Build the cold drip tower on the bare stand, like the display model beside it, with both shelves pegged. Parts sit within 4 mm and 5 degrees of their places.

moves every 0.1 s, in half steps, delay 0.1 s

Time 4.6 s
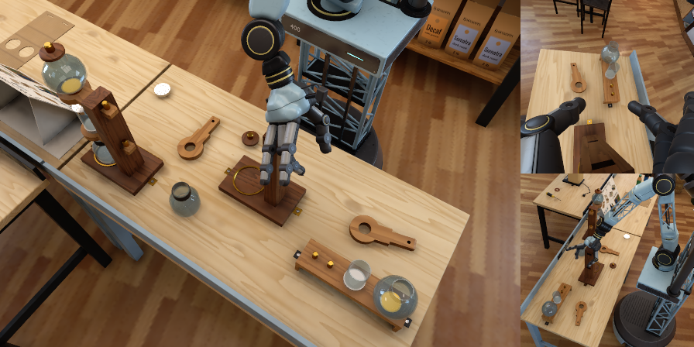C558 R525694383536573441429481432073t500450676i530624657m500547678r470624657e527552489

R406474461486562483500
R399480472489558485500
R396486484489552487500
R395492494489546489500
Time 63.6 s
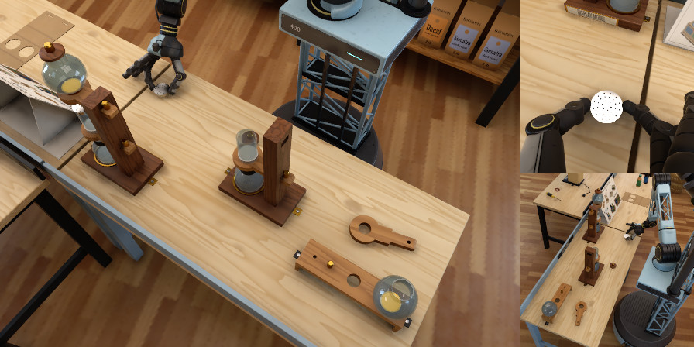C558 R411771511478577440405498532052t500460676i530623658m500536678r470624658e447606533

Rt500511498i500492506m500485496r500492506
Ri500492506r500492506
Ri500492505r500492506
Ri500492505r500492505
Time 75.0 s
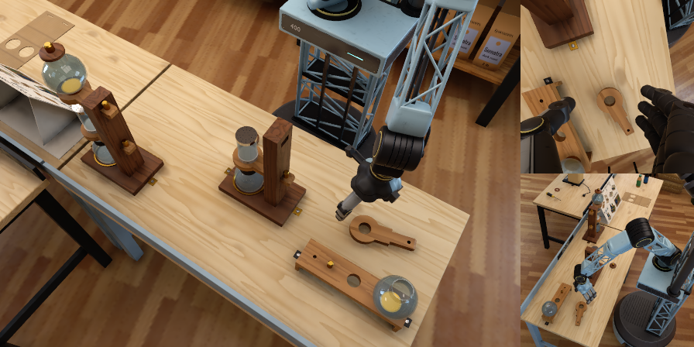C558 R563743379494599508579500561110t500432676i530565678m500565678r470566678e588581440

R523566486493446493500e505536465
R521562486493452493500e503536466
R519554486495460492500e501534470
R515544490495468494500e500528476
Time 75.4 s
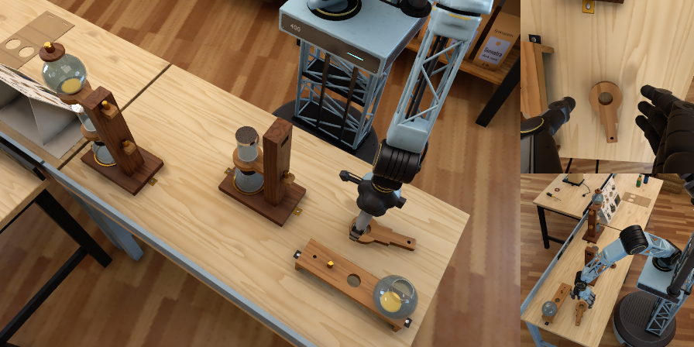C558 R568756375497600502550500587110t500432676i530565678m500565678r470566678e590589432

R511532493498478496500e492518481
R506514495498490498500
hold
hold
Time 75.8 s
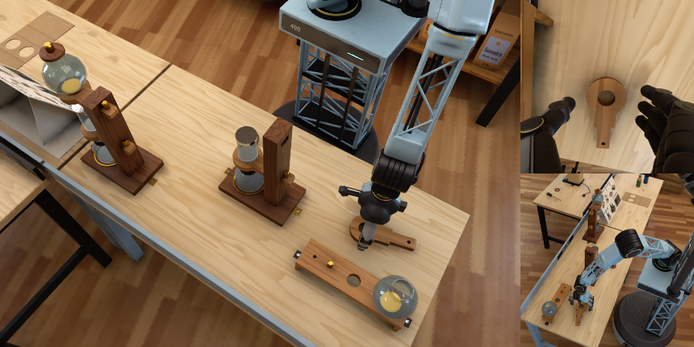C558 R570764374499600500535500594110t500432676i530565678m500565678r470566678e590594428

hold
hold
R500502502t500503500i500498500m500498500r500497500
R500506502t500505500i500496500m500495500r500495500
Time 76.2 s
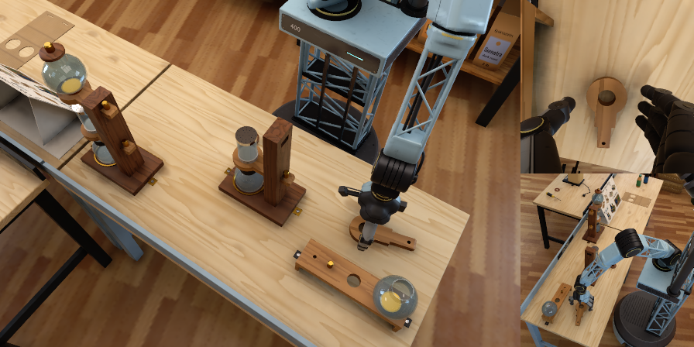C558 R570763374500600500535500594110t500432676i530565678m500565678r470565678e589594428

R500508500i500495500r500495500
R500510498i500496500m500496500
R500510500t500502500r500498500
R500510500500502498500t500498500i500499500m500499500
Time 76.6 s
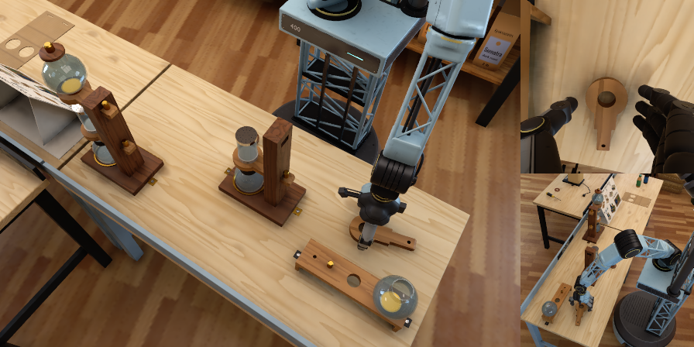C558 R571765374500600500535500594101t500436676i530560678m500560678r470561678e589595427

R500510500t500502500i500498500m500498500r500497500
R500510500t500501500i500499500m500499500r500499500
R500510500t500503500i500499500m500499500r500499500
R500510500i500501500m500501500r500501500
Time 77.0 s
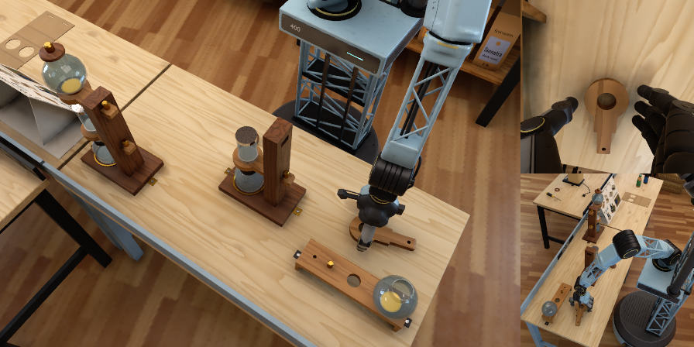C558 R571768374500600500536500593099t500437676i530559678m500559678r470559678e588596426

R498510500
R500510500
R500510500
R500510500
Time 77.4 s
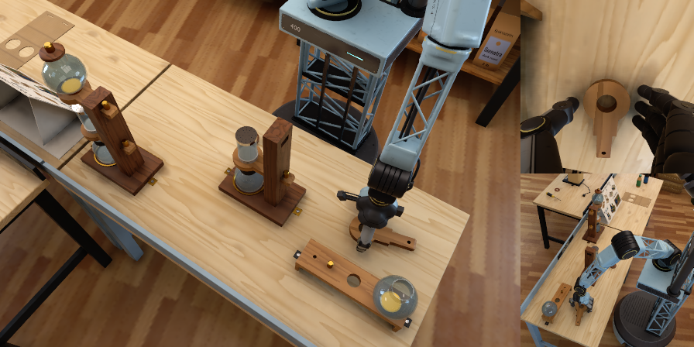C558 R571770373500600500536500593098t500438676i530560678m500560678r470559678e588598425

R498510500
R500510500
R500500500i500499500
R500498502
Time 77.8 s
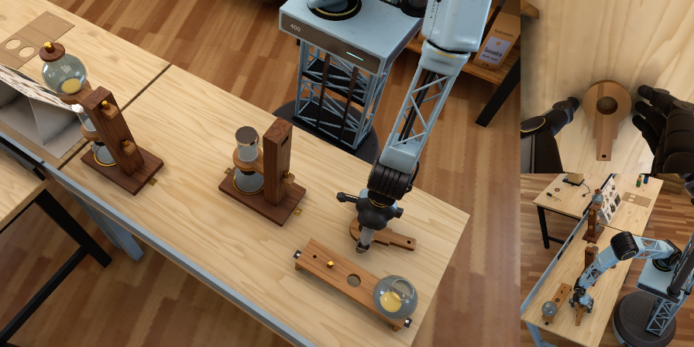C558 R571771373500600501536499593098t500438676i530560678m500560678r470559678e588599423

hold
hold
hold
hold
Rt500501500i500498500m500498500r500498500
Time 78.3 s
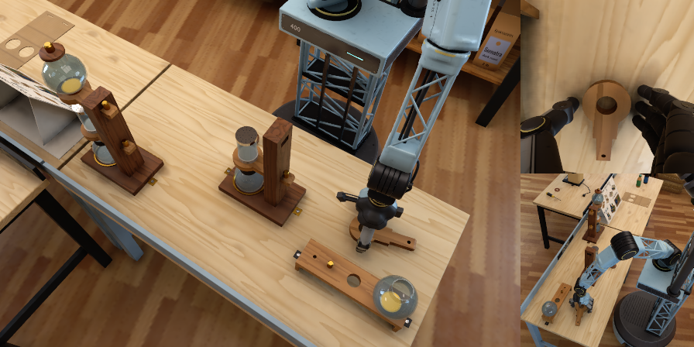C558 R571771374500600500536500593098t500438676i530559678m500560678r470559678e588599424

Rt500504500i500495500m500495500r500495500
Ri500495500m500495500r500495500
Rt500504500i500495500m500495500r500495500
Ri500495500m500495500r500495500
Rt500502500i500495500m500495500r500495500
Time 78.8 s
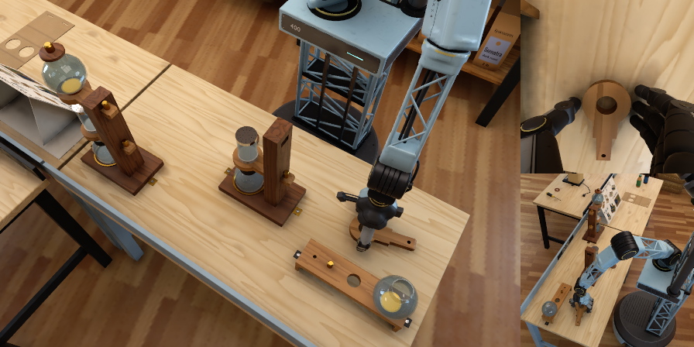C558 R571771374500600500536500593089t500442676i530554678m500554678r470554678e588599424

Rt500503500i500495500m500495500r500495500
Rt500503500i500495500m500495500r500495500
Rt500504500i500495500m500495500r500495500
Rt500504500i500495500m500499500r500495500
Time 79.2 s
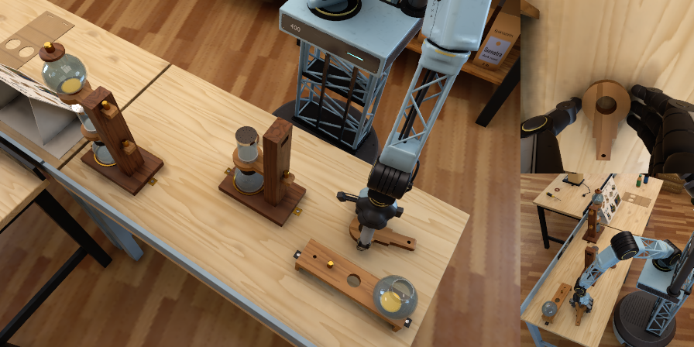C558 R571771374500600500536500593082t500444676i530548678m500549678r470548678e588599424

Rt500499500i500495500r500495500
Ri500495500r500495500
Ri500495500r500495500
Ri500495500r500495500
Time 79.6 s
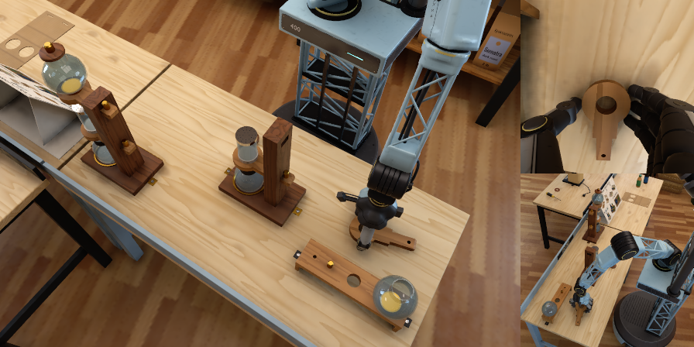C558 R571771374500600500536500593082t500444676i530543678m500550678r470542678e588599424

Ri500495500r500495500
Ri500499500r500495500
Ri500501500r500495500
Rr500495500
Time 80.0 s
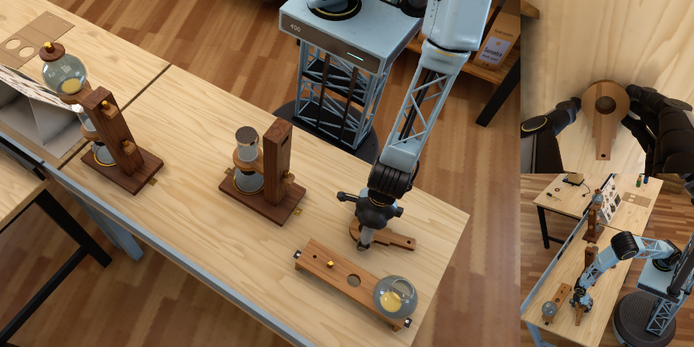C558 R571771374500600500536500593083t500443676i530540678m500549678r470537678e588599424

Rt500504500i500498500m500498500r500499500
Rt500512499i500493499m500494500r500496499
Rt500520498i500489498m500490499r500492498
Rt500520498i500489498m500490499r500490498
Rt500521498i500488498m500488499r500488498
hold
Ri500488498
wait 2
R496478504
